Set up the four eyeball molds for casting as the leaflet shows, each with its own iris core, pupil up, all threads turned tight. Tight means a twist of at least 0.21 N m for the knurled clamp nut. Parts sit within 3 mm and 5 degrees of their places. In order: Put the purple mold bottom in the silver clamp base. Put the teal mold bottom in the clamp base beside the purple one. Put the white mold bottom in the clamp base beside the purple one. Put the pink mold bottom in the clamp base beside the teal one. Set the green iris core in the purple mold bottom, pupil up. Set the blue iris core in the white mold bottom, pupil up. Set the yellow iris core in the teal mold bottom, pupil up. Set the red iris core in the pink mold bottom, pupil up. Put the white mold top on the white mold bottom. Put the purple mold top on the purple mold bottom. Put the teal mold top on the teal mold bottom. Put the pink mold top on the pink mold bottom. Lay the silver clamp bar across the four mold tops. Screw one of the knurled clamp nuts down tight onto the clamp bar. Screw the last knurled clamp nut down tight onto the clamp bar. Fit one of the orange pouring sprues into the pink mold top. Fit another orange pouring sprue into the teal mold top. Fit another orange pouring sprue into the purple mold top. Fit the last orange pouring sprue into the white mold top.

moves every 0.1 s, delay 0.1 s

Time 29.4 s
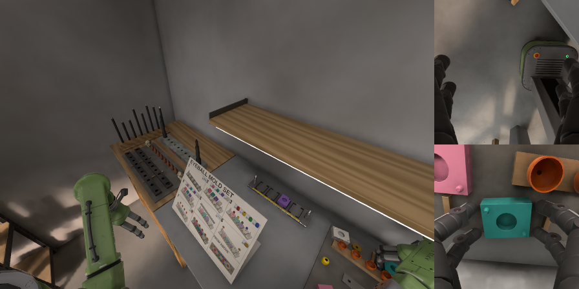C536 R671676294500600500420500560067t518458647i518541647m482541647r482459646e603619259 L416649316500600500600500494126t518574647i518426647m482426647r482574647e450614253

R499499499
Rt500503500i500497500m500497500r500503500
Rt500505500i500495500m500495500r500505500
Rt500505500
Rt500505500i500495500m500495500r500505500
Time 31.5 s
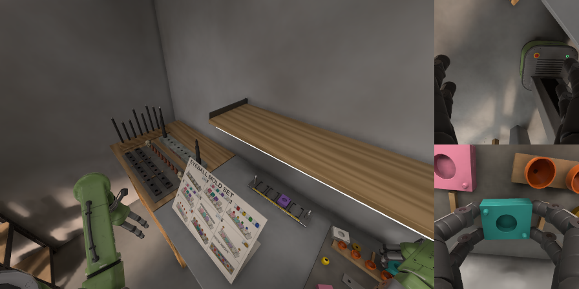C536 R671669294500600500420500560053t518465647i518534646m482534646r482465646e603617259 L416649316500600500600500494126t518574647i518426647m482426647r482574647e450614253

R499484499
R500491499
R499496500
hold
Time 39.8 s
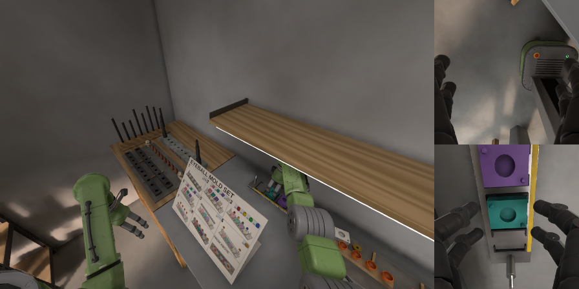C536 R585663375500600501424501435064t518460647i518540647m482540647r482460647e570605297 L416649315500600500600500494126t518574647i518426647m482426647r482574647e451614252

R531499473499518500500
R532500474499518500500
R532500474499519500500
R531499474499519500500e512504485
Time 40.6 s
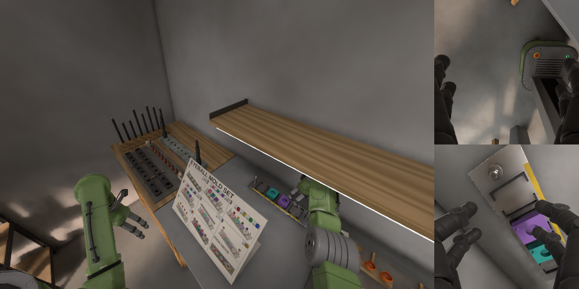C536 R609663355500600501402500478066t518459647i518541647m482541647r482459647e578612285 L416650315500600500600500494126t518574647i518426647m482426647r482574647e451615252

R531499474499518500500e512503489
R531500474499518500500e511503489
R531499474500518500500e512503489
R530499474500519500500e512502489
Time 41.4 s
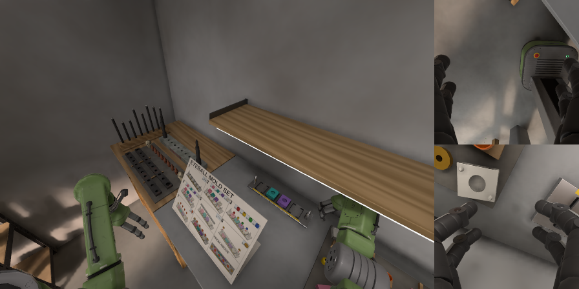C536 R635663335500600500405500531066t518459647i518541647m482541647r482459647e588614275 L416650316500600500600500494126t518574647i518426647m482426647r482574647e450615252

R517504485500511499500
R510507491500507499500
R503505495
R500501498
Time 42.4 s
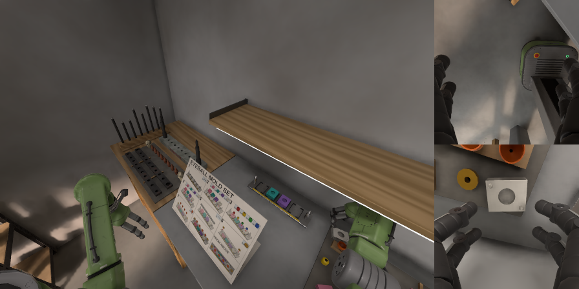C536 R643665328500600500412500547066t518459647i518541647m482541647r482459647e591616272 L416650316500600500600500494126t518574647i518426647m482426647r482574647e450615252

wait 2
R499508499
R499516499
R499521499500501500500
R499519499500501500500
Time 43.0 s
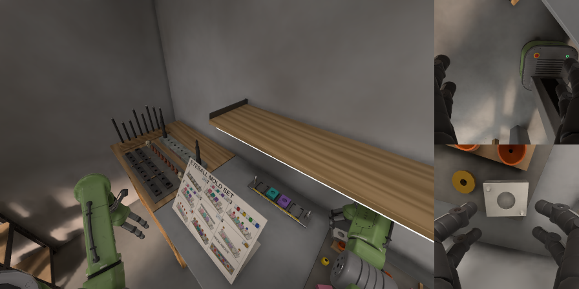C536 R643671328500600500412500547066t518459647i518541647m482541647r482459647e591619272 L416650316500600500600500494126t518574647i518426647m482426647r482574647e450615253

R498516500
R497511501
R495505502
R493501502
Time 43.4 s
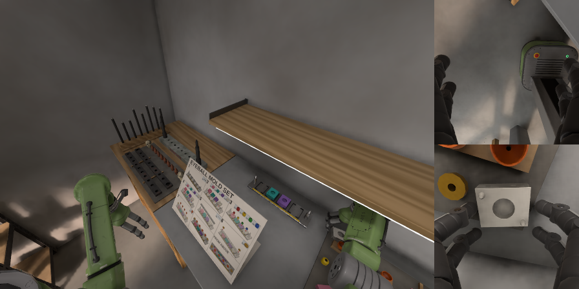C536 R642676329500600500412500547066t518459647i518541647m482541647r482459647e590621272 L416650316500600500600500494126t518574647i518426647m482426647r482574647e450615252

R492499502
R492499502
R495499502
hold
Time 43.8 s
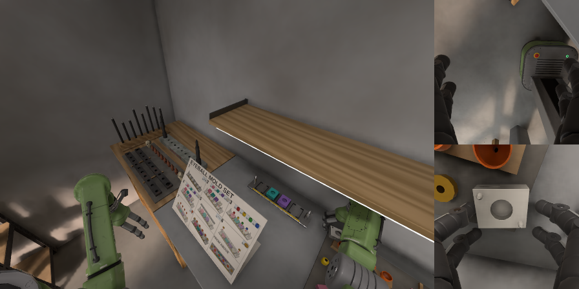C536 R639676330500600500412500548067t518458647i518541647m482541647r482459647e589621272 L416650316500600500600500494126t518574647i518426647m482426647r482574647e450615252

hold
hold
R499499494
R499499490
R497499488500501500500
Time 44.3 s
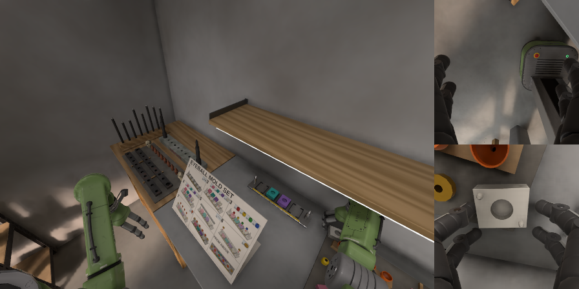C536 R639676329500600500412500547067t518458647i518541647m482541647r482459647e589622272 L416650316500600500600500494126t518574647i518426647m482426647r482574647e450615252

R495499489
R496499493
hold
hold
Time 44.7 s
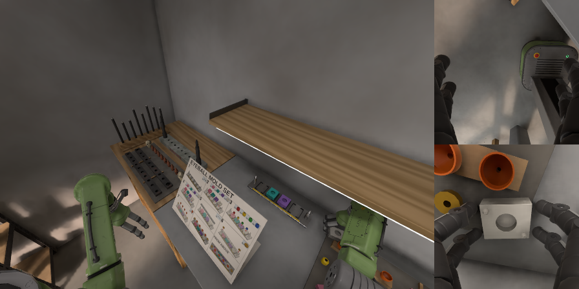C536 R638676326500600500412500548067t518458647i518541647m482541647r482459647e587623269 L416650316500600500600500494126t518574647i518426647m482426647r482574647e451615253

Rt500503500i500497500m500497500r500503500
Rt500505500i500495500m500495500r500505500
Rt500505500
Rt500505500i500495500m500495500r500505500
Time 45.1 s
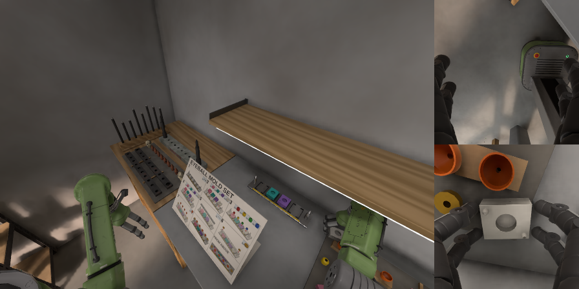C536 R638676326500600500412500548060t518462647i518538647m482538647r482462647e587623269 L416650316500600500600500494126t518574647i518426647m482426647r482574647e450615252

Ri500496500m500496500r500504500
Rt500512498i500483497m500483497r500517497
Rt500520495i500471492m500472492r500529492
Rt500520495i500471492m500471492r500529492
Rt500516496i500477494m500477494r500523494
Rt500512497i500481496m500482496r500519496
Rt500510498i500485497m500485497r500515497
Rt500508499i500487498m500487498r500513498
Ri500488498m500488498r500512498
R500493499t500507499i500489498m500489498
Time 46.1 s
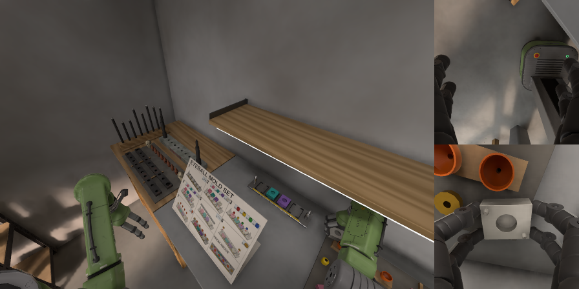C536 R638676326500600500412500548053t518465647i518534647m482534646r482465646e587623269 L416650316500600500600500494126t518574647i518426647m482426647r482574647e450615253

R500486499r500512498
R499479499
R499476499
R499479499
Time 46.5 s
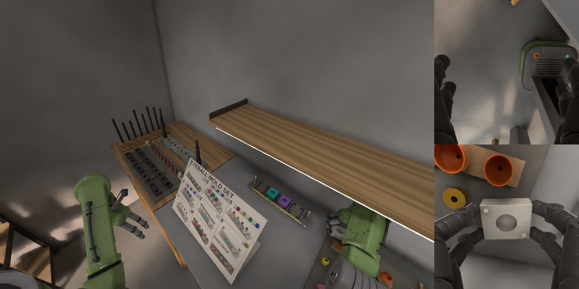C536 R638670326500600500412500548053t518465647i518534647m482534646r482465647e587621269 L416650316500600500600500494126t518574647i518426647m482426647r482574647e450615252

R500484499
R499491499
R500496499
hold
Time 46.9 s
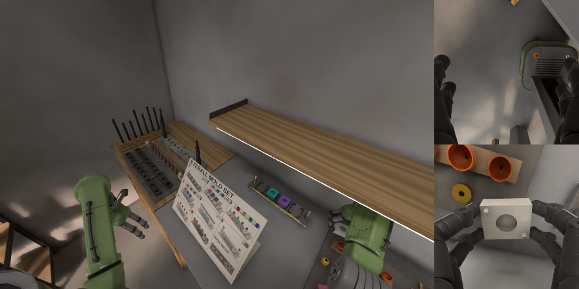C536 R638665325500600500412500548053t518465647i518534647m482534646r482465647e588618269 L416650316500600500600500494126t518574647i518426647m482426647r482574647e450615253

hold
R494499500500497500500
R487498501501493500500
R480498502501489500500
R474499502501486500500
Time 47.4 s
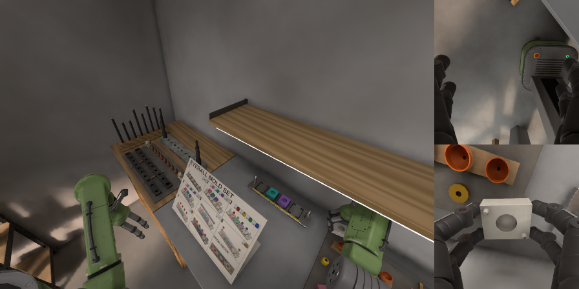C536 R636665326500600500410500544053t518465647i518534647m482534646r482465647e586619269 L416650316500600500600500494126t518574647i518426647m482426647r482574647e450615252

R471499503501483500500
R469499503502482500500
R468498503502482500500
R468499503502482500500
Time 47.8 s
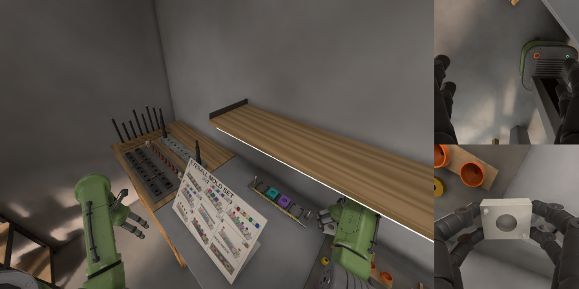C536 R625665327500600502403500523053t518465647i518534647m482534646r482465647e580620266 L416650316500600500600500494126t518574647i518426647m482426647r482574647e451615252

R469499505501481500500
R469499506501481500500
R470499507502482500500
R470499508502482500500
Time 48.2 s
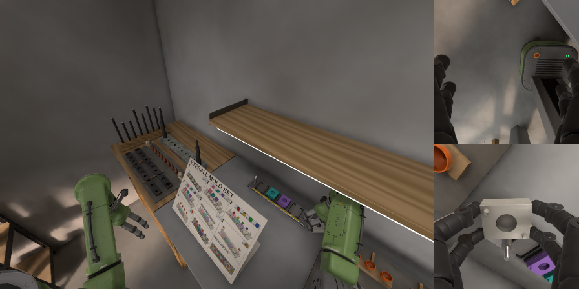C536 R612665330500600504400500496053t518465647i518534647m482534646r482465647e573622263 L416650316500600500600500494126t518574647i518426647m482426647r482574647e451615253

R473499512502482500500
R476499515502483500500
R482499516502485500500
R489499515501487499500
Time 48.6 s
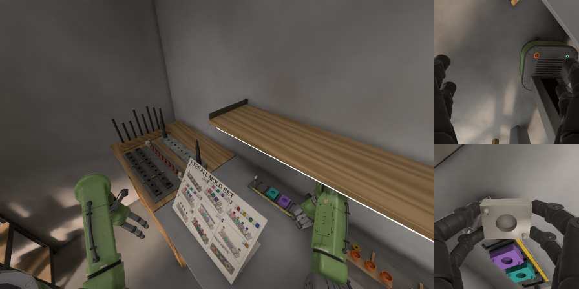C536 R600665335499600507405501470053t518465647i518534647m482534646r482465647e569622263 L416650316500600500600500494126t518574647i518426647m482426647r482574647e451615253

R495499513501489499500
R498499512501491500500
R501499511502492500500
R503499512502492500500
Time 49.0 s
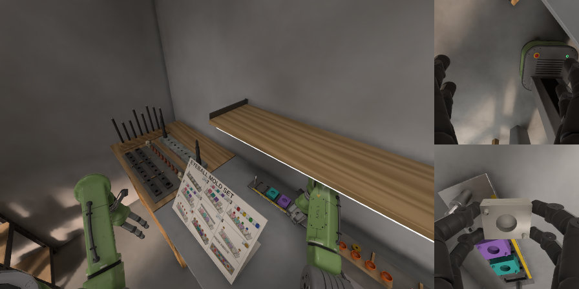C536 R597665341499600508411502455053t518465647i518534647m482534646r482465647e569621267 L416650316500600500600500494126t518574647i518426647m482426647r482574647e451615252

R504499512501492499500
R506499511501492499500
R506499511502492499500
R507499510502492499500
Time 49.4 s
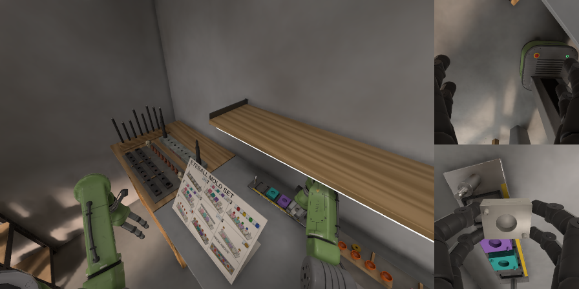C536 R599665346498600509417504445053t518465647i518534647m482534646r482465647e571620271 L416650316500600500600500494126t518574647i518426647m482426647r482574647e451615252

R508499510501492499500
R509499509501492499500
R509502510501492499500
R509506509501493499500
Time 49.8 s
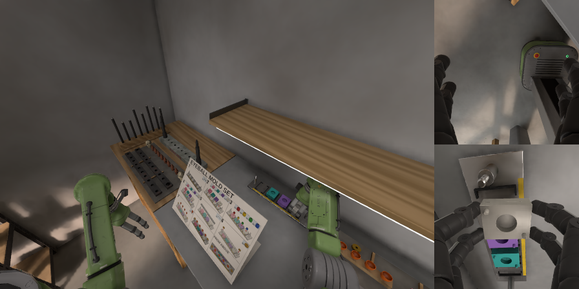C536 R602665351498599510425506434053t518465647i518534647m482534646r482465647e574618276 L416650316500600500600500494126t518574647i518426647m482426647r482574647e451615252

R506510506501495500500
R502513501
R500509499501499500500
Re498497497
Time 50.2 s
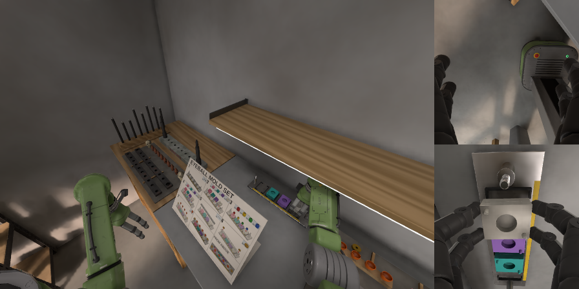C536 R604669354497599510429506430053t518465647i518534647m482534646r482465647e575618277 L416650315500600500600500494126t518574647i518426647m482426647r482574647e451615252

hold
R499499499
R499500499
R499504499500500499500
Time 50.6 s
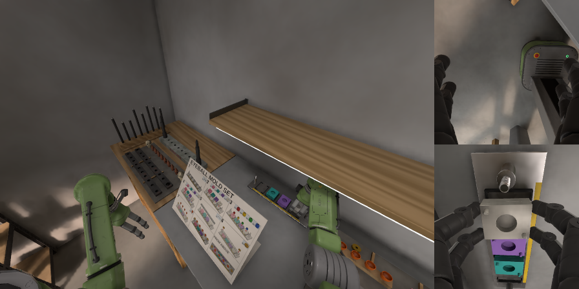C536 R605670354498599511429506430053t518465647i518534647m482534646r482465647e575618277 L416650316500600500600500494126t518574647i518426647m482426647r482574647e451615252

R499507499500501498500
R499507498
R500504497
R500502496499500500500
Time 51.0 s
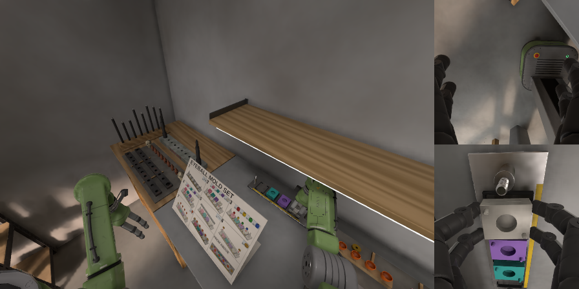C536 R604673354500599511429507430053t518465647i518534647m482534646r482465647e574620276 L416650316500600500600500494126t518574647i518426647m482426647r482574647e451615252

R500500496
R500499498498500499500
R499500499496500499500
R499500500495500500500
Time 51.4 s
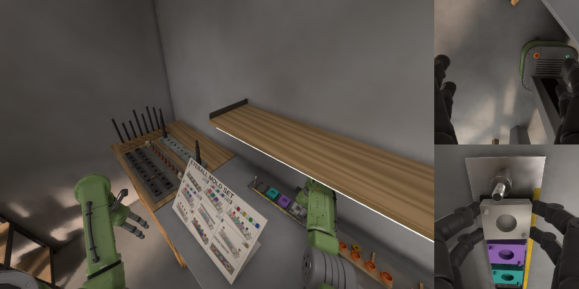C536 R604673353500600509429506430053t518465647i518534647m482534646r482465647e574619277 L416650316500600500600500494126t518574647i518426647m482426647r482574647e451615252

R500501500495500500500
R500501500495500500500
R499501500496500499500
R499502501497500500500
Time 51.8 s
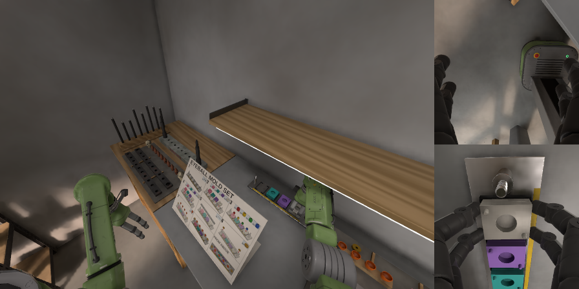C536 R604674353500600501429501430053t518465647i518534647m482534646r482465647e575617281 L416650315500600500600500494126t518574647i518426647m482426647r482574647e451615252

R500504501499500500500
hold
hold
hold
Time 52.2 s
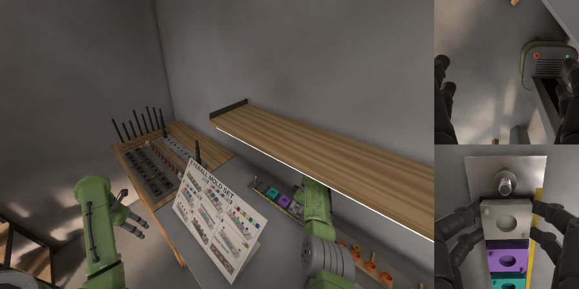C536 R604675354501600500429500430053t518465647i518534647m482534646r482465646e575616282 L416650315500600500600500494126t518574647i518426647m482426647r482574647e451615252

Rt500506499i500491499m500491499r500509499
Rt500502500i500497500m500497500r500503500
Rt500499500i500501500m500501500r500499500
Rt500499500i500501500m500501500r500499500
Rt500498500i500502500m500502500r500498500
Rt500498500i500502500m500502500r500498500
Rt500497500i500503500m500503500r500497500
Rr500498500
Rm500502500
hold
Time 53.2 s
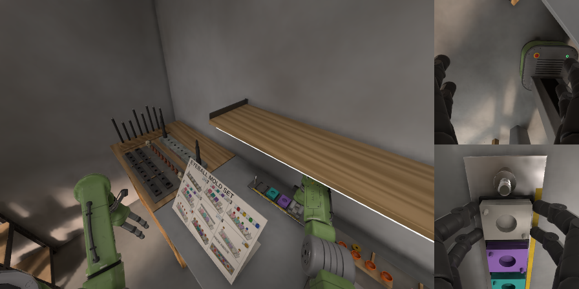C536 R604675354501600500429500430062t518460647i518539647m482539647r482461647e575616282 L416650316500600500600500494126t518574647i518426647m482426647r482574647e451615252

R499497499
R499488499
R501479497500501500500
R510475489500506500500
R519478478500511500500t500498500i500503500m500503500r500498500
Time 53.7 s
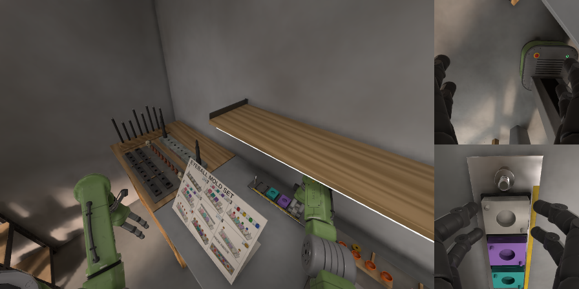C536 R604671353501600500429500430063t518460647i518539647m482539647r482461647e575615282 L416650315500600500600500494126t518574647i518426647m482426647r482574647e451615252

R526487470500516500500
R530495466500519500500i500502500m500502500r500498500
R532500464499520501500
R533500464499519500500
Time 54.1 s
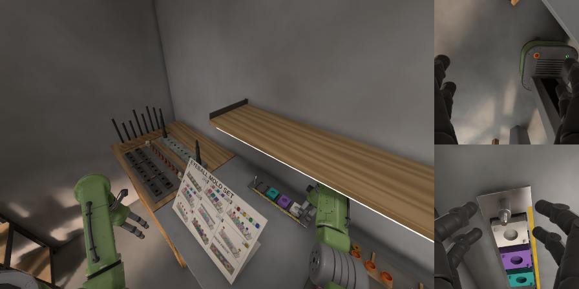C536 R614665343501600500416501446067t518459647i518541647m482541647r482459647e578615275 L416650316500600500600500494126t518574647i518426647m482426647r482574647e451615252

R532500465499519500500
R531499465500520500500
R531499464500520500500
R531499464500519500500
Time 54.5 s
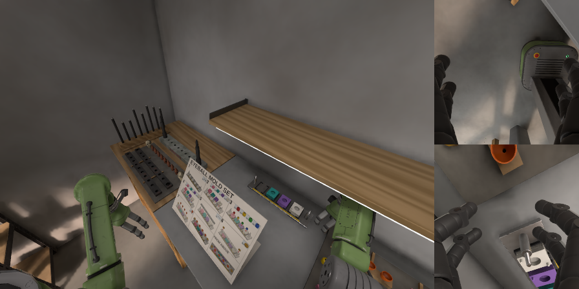C536 R628665329500600500404500472067t518458647i518541647m482541647r482459647e582617268 L416650316500600500600500494126t518574647i518426647m482426647r482574647e450615252

R532499464499519500500
R532500465499519500500
R532500465500519500500
R531499464500520499500
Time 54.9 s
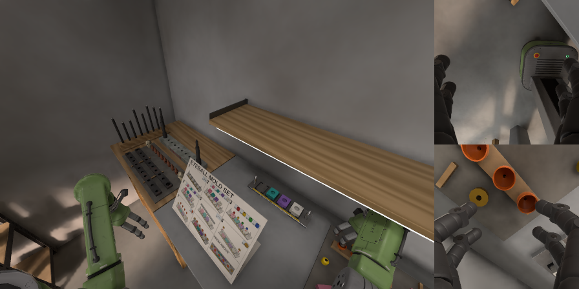C536 R643665312500600500400500503067t518458647i518541647m482541647r482459647e588618261 L416650316500600500600500494126t518574647i518426647m482426647r482574647e450615253

R531499464499520499500
R531499465499519500500
R531499465500519500500
R531500464500519499500
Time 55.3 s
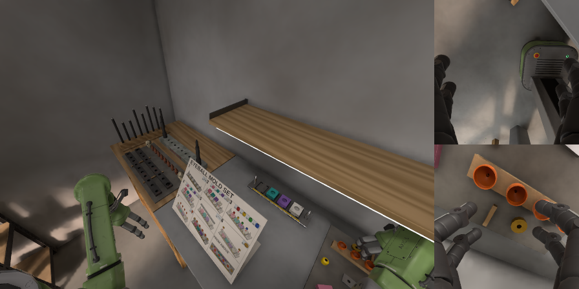C536 R657665298499600500405499531067t518458647i518541647m482541647r482459647e594618257 L416650316500600500600500494126t518574647i518426647m482426647r482574647e450615253

R531499464500520499500
R531499465500519500500
R529499467500518500500
R526499470500516499500
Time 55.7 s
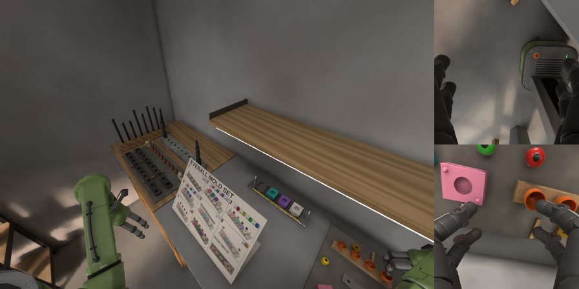C536 R668665285499600500416499554067t518458647i518541647m482541647r482459647e600617254 L416650316500600500600500494126t518574647i518426647m482426647r482574647e450615253

R520499477499513499500
R513498484499509499500
R506498492
hold
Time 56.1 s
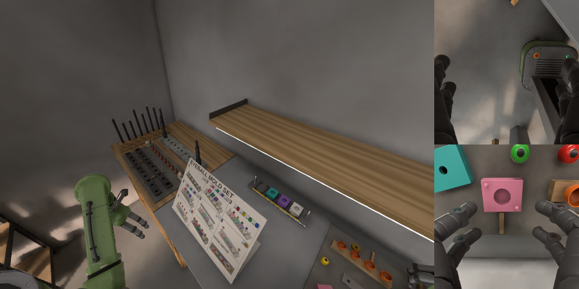C536 R677665276500600500428500569067t518458647i518541647m482541647r482459647e606616251 L416650316500600500600500494126t518574647i518426647m482426647r482574647e450615253

hold
R498499499
R498501499
R499508499
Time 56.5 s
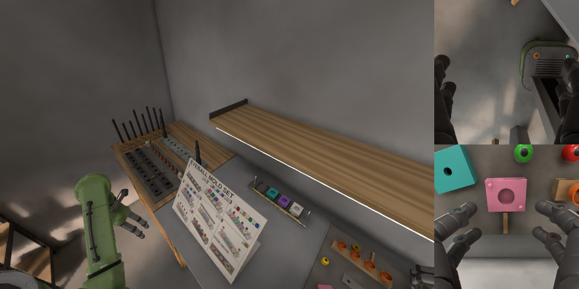C536 R678665275500600500428500570067t518458647i518541647m482541647r482459647e606616251 L416650316500600500600500494126t518574647i518426647m482426647r482574647e450615253

R499517499
R499521499
R498520499
R497515500
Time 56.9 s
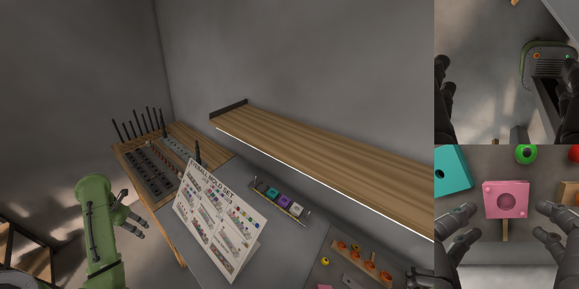C536 R678673275500600499428500570067t518458647i518541647m482541647r482459647e605620251 L416650316500600500600500494126t518574647i518426647m482426647r482574647e450615253

R496510501
R495504504
R494500505
R493499506
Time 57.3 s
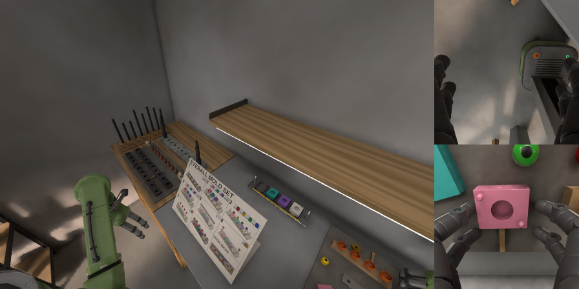C536 R676677276500600500428500570067t518458647i518541647m482541647r482459647e604622251 L416650316500600500600500494126t518574647i518426647m482426647r482574647e450615253

R493499505
R495499503
hold
hold
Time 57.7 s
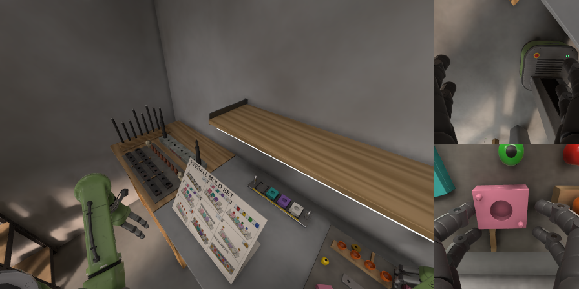C536 R675677278500600500428501570067t518458647i518541647m482541647r482459647e602622252 L416650316500600500600500494126t518574647i518426647m482426647r482574647e450615253

hold
R498499495t500501500
R497498490
R495498489
R493499491
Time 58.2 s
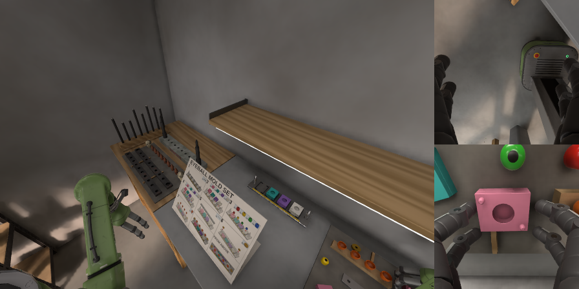C536 R674676276500600500428500570067t518459647i518541647m482541647r482459647e602622251 L416650316500600500600500494126t518574647i518426647m482426647r482574647e450615253

R494499494
hold
hold
Rt500503500i500497500m500497500r500503500
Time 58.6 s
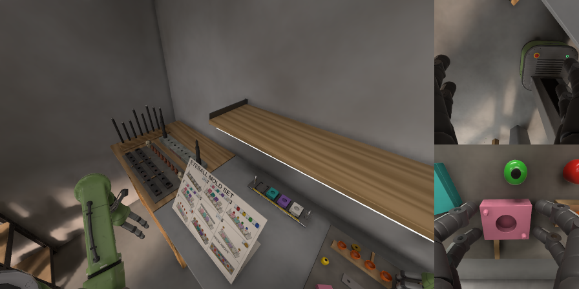C536 R672676274500600500428500570066t518459647i518541647m482541647r482459647e600623250 L416650316500600500600500494126t518574647i518426647m482426647r482574647e450615253

Rt500505500i500495500m500495500r500505500
Rt500505500
Rt500505500i500495500m500495500r500505500
Rt500503500
